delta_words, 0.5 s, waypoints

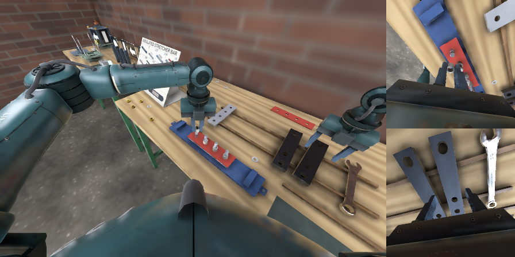R 445 372 256, 0 100 0, 67 0 -74, 68. L 16 349 342, 0 100 0, 100 0 5, 17. Base. Head 0 46. Camera 455, 0 72 70, 100 0 0

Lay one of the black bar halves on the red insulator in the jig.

R right 6 down 6 cw 1 L right 0 close 17 B500500500
